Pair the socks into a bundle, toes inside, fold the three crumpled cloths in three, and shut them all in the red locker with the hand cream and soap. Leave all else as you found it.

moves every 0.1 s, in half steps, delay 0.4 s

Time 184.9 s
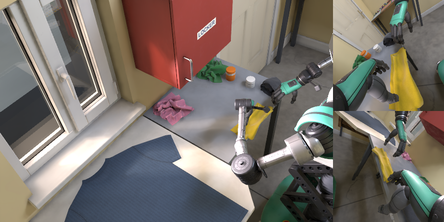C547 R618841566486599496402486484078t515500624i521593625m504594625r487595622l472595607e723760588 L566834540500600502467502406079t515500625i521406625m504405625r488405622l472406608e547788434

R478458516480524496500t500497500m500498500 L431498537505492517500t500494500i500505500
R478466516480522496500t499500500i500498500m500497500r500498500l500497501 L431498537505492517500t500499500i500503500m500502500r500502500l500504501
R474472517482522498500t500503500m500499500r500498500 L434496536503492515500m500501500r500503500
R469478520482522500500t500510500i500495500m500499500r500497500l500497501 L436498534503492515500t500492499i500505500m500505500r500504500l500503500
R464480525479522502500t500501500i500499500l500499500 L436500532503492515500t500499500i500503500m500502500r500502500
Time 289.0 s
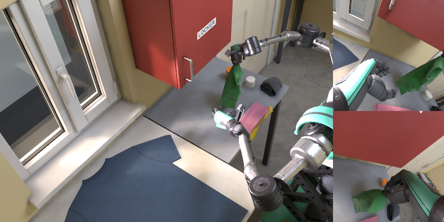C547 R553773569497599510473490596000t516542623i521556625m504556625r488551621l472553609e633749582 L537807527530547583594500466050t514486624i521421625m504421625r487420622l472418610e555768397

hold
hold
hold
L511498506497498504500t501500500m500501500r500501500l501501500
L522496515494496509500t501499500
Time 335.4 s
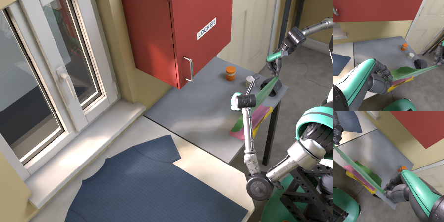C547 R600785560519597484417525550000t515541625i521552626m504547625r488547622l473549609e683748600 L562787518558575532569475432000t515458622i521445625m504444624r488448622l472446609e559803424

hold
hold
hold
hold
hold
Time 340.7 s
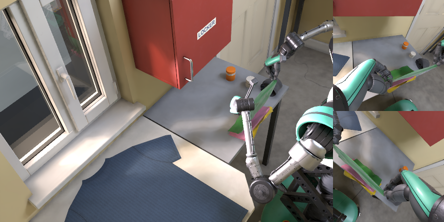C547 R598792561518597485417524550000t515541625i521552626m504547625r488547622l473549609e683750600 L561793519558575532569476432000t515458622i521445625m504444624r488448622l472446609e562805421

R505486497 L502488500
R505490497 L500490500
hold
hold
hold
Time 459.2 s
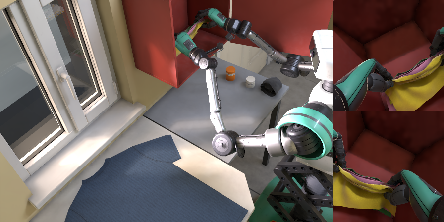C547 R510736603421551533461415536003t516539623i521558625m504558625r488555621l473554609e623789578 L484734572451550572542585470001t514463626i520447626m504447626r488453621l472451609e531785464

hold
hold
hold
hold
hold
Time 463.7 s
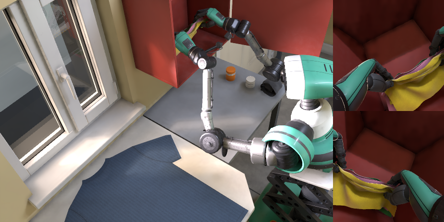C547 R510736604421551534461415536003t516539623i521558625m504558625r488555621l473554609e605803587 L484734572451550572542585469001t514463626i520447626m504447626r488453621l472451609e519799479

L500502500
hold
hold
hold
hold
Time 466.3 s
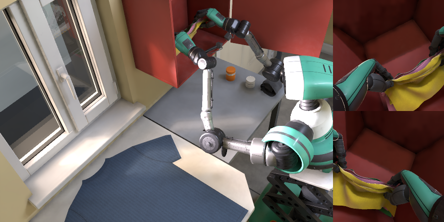C547 R510736604421551534461415536003t516539623i521558625m504558625r488555621l473554609e605803588 L485734573451550572542585470001t514463626i520447626m504447626r488453621l472451609e518800479

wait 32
R497500504 L495500503
R492502509502500502500e506498509 L491502506502500502500
R485502513503500505500e510496512 L485504511505498503500
R482504517503502507500e510498510 L481508514505498503500
R480502516504502509500e512494513 L478506516507500506500
R478504520504502509500e514494513 L474506515507498506500
R475506522504502509500e507496506 L474506519507498506500
R476506526504502509500e498502498 L473508521507498506500
R476508528505502507500 L473512523507498506500
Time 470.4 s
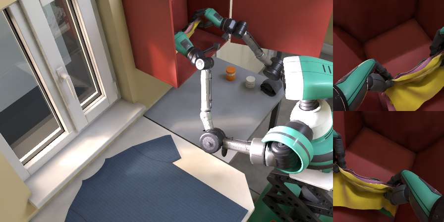C547 R507737607419548535464414535003t516539623i521558625m504558625r488555621l473554609e607802589 L481735575450547572541587472001t514463626i520447626m504447626r488453621l472451609e519801480

R475508523502502509500 L473510521507498506500
R478502516502500509500 L476504516507498506500
R483502513505500507500e500496502 L482504511505498505500
R487500512e505492507 L486502509505500505500
R492502511501502504500e503492505 L490502508
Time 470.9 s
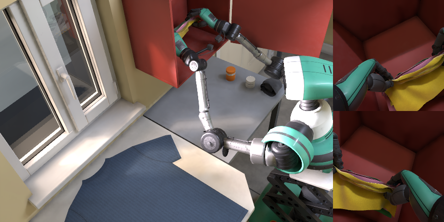C547 R501738613417540538471410532003t516539623i521558625m504558625r488555621l473554609e608802590 L474738580446540574537590478001t514463626i521447626m504447626r488453621l472451609e520803482

hold
hold
L500500498
hold
R500500500
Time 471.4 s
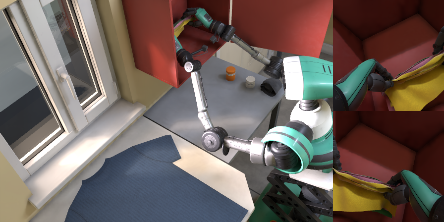C547 R496739617415535540476408530003t516539623i521558625m504558625r488555621l473554609e607801590 L469739584445534576533593483001t514463626i521447626m504447626r488453621l472451609e521804484

hold
L501496496
hold
R500498498
L500498498
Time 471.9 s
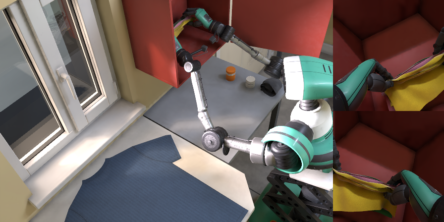C547 R496739617415534540477407530003t516539623i521558625m504558625r488555621l473554609e607801590 L469739584445534576533593483001t514463626i521447626m504447626r488453621l472451609e522804484

hold
hold
hold
hold
hold
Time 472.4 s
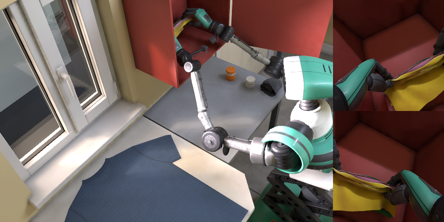C547 R496739617415534540477407530003t516539623i521558625m504558625r488555621l473554609e607801590 L469739584445534576533593483001t514463626i521447626m504447626r488453621l472451609e521804484

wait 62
R502502498 L500504498
R502508498500500498500 L500508498
R502514498 L500514498498500500500
R503516496498500498500 L503516496498500498500
R503516495498498498500 L505516495496500497500
R504514493499498496500 L506514491496500497500
R506516491497498495500 L509516487496500497500
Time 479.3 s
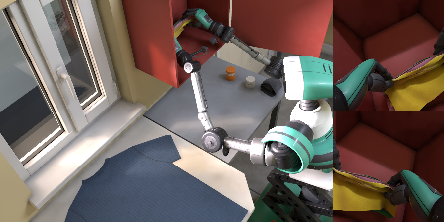C547 R496740617415535540476408530003t516539623i521558625m504558625r488555621l473554609e607802590 L469740584445534576533593483001t514463626i521447626m504447626r488453621l472451609e521805484

R509516487497498493500 L509518486495498495500
R509516487497496493500 L509516486495498495500
R509516487497496493500 L511516486495500495500
R509518487497498493500 L511518486493500494500
R509518486495498493500 L511518484493500494500
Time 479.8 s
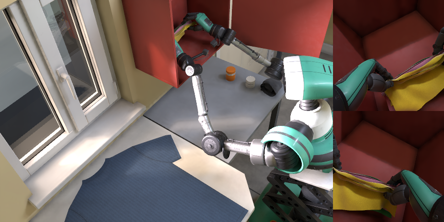C547 R497745615416538538473409531003t516539623i521558625m504558625r488555621l473554609e609804591 L470745581445538574536591480001t514463626i521447626m504447626r488453621l472451609e521808481

R507518485496496491500 L511516484493500494500
R509516486496496491500 L511516484493498494500
R509516486496496491500 L511518484493498494500
R509516486496496491500 L511518484493500493500
R509516487496496491500 L511514484493500493500
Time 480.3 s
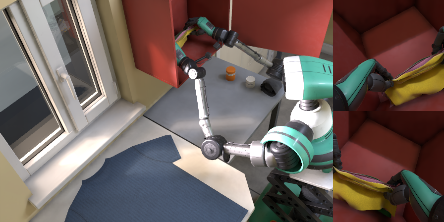C547 R499750611417545534466412533003t516539623i521558625m504558625r488555621l473554609e611807592 L473750577447545572541588475001t514463626i521447626m504447626r488453621l472451609e520811478

R509516486496496491500 L511514484493500494500
R509516486496496491500 L511516484493498494500
R509514486498494491500 L513516484491498492500
R509514486498494491500 L514514482491498492500
R509514486496496491500e509496508 L514512482493500494500e495498485
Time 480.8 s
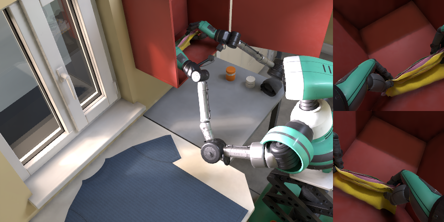C547 R501755607420553529458417535003t516539623i521558625m504558625r488555621l473554609e613807593 L476755573449552568546584470001t514463626i520447626m504447626r488453621l472451609e520813475

R509512486496496491500 L511512484493500494500
R509510487495496493500 L511512486493498493500
R506510491497496493500 L510510490495498495500
R506506493499498496500 L506506493496500497500
R503502495 L503502495
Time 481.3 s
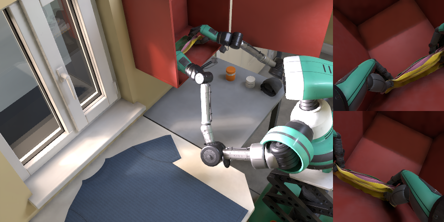C547 R503760603424560524450422536003t516539623i521558625m504557625r488555621l473554609e615808594 L479760568452560564551579465001t514463626i520447626m504447626r488453621l472451609e519814472

hold
hold
hold
hold
hold
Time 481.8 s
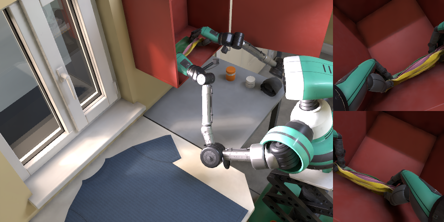C547 R505762601426563521446424536003t516539623i521558625m504557625r488555621l473554609e616808595 L481762566453563562553576463001t514463626i520447626m504447626r488453621l472451609e519814470

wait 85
R500500500t499498501i501499500m500499500r500503500l500505500 L500502500
R500502500t499495501i501501500m500501500r500506500l500506500 L500504500
R500504500t498495501m500502500r500506500l500506500 L500504500
Rt499495500i500502499m500503500l500505500 L502504498
Rt499496500i500503500m500503500r500503500l500505500
Rt500499500r500501500l500503500 L500500500
R500496500498500498500t500498500i500504500m500504500r500503500l500504500
R498494500m500503500
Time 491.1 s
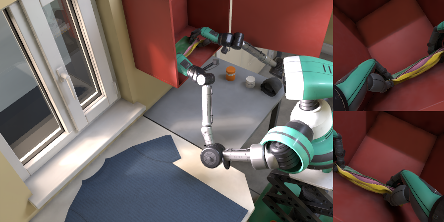C547 R504763601426563521446424536010t515534625i522558625m504559625r487560621l473560609e616808595 L481763566453563562554576463001t514463626i520447626m504447626r488453621l472451609e519814470

R498494500t500496500i500505500m500505500r500505500l500505500
R498494502t500498500i500502500m500502500r500502500l500502500
R498494502t500495500i500505500m500505500r500505500l500505500
R498494500t501498500i500502500m500502500r500502500l500502500
R498494500500500498500t501494500i500506500m500505500r500505500l500506500
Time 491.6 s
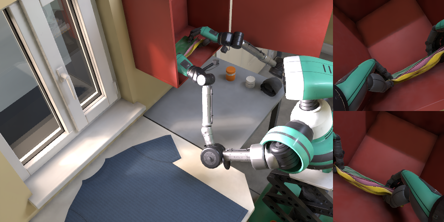C547 R504762601426564521445425537018t515530625i521563625m504564625r487564621l473566609e615807595 L481763566453563561554576463001t514463626i520447626m504447626r488453621l472451609e519815470

Rl500504500
R500496500r500503500
Rt500499500
hold
hold
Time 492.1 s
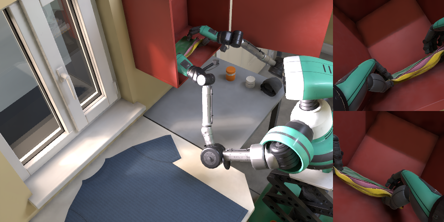C547 R504761601427565521444425537030t515524625i521569625m504569625r487570621l472572609e614806595 L481763566453563562554576463001t514463626i520447626m504447626r488453621l472451609e519815470

R505500497m500501500
R509500494t500499500r500501500l500501500
R516498491
R519498487498502500500i499501500
R520496484
R522498484500502500500i500501500m500501500r500501500l500501500
R522498484
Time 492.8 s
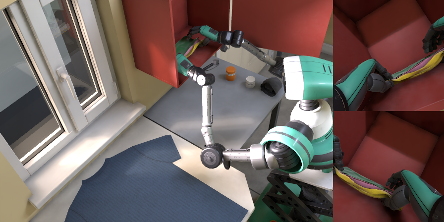C547 R504761601427565521444425537034t515522625i522572625m504572625r487572621l472574609e615806595 L481763566453563562554576463001t514463626i520447626m504447626r488453621l472451609e519815470

R522498484500502500500t500499500
R521496486
R519498487500502500500i500501500
R515498489
R510498492
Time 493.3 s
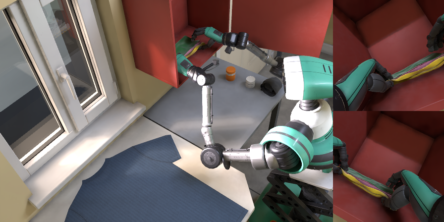C547 R510760597427565522445426538036t515521625i521573625m504573625r487573621l472575609e616808595 L481763566453563562554576463001t514463626i520447626m504447626r488453621l472451609e519815470

hold
R500500498
R500500498
hold
hold
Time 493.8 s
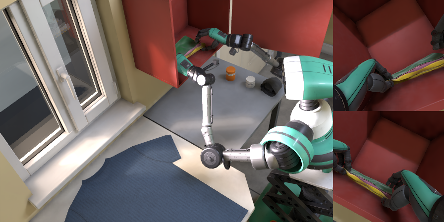C547 R514760594427565523446425539038t515521625i521573625m504573625r487573621l472575609e618809596 L481763566453563562554576463001t514463626i520447626m504447626r488453621l472451609e519815470

L500498500t502486495i500508497m500504498r500498500l500497500
Lt501491497i500503498m500502499r499495500l500495500
L500496500t501502498i500493500m500494499r500492500l499489500
L498494500498500498500t501497499i500500499m501499499r500494500l499495500
L498494502t501503499i500495498m501494499r500491500l501494500
L500494502t500502500i500498499m500497500r500495500l501496500
L500494500t500508499i500491499m500492500r500491500l500493500
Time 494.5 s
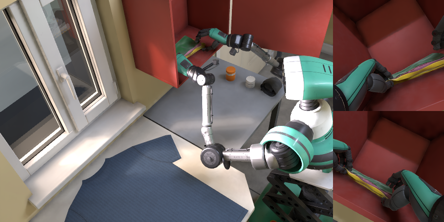C547 R514760594427565523446426539038t515521625i521574625m504573625r487573621l472575609e618809596 L481763566453563561554576463002t515463625i521446626m503447626r488450621l473448609e519814470

L498494500t500503500i500497501m500498501r500497500l500496500
L498494502t500507500i500493500m500494500r500493500l500492500
L498494502t500503500i500498500m500497500r500496500l500496500
L500496500498500500500t500508500i500492500m500492500r500491500l500491500
L500498500t500507500m500493500l500493500
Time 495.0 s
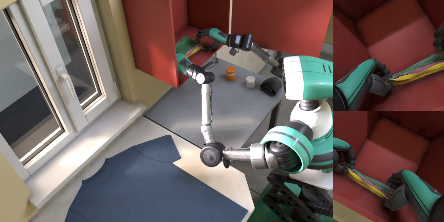C547 R514760594427565523446426539038t515521625i521574625m504573625r487573621l472575609e618809596 L480761566454564561554575462014t515468624i521438625m504439625r488439621l473438609e519813471

L500498500
Li500498500
hold
hold
L505498497i500499500m500499500r500499500
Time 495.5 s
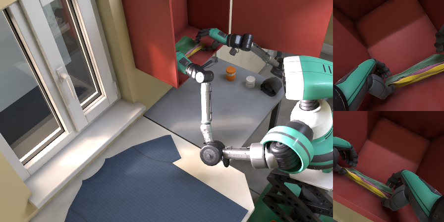C547 R514760594427565523446426539038t515521625i521574625m504573625r487573621l472575609e618809596 L480761567454565560555574461031t515476624i521430625m504430625r488429621l473427609e518812471

L509498494500502498500t500501500r500498500l500499500
L514498491i500499500m500499500
L517498489498502498500t500501500i500499500m500499500l500498500
L517498489t500501500i500499500
L519496487498504500500t500502500i500499500m500499500r500499500
L519498487i500499500m500499500
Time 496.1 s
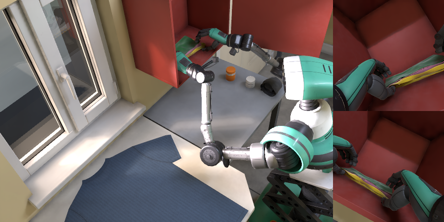C547 R514760594427565523446426539038t515521625i521574625m504573625r487573621l472575609e618809596 L481760566455565561555574461035t515478624i521428625m504428625r488427621l473426609e518812471

L517496489498502498500i500499500m500498500r500499500l500499500
L512496490498502498500i500499500m500499500
L509496494
L505500497498502500500
hold
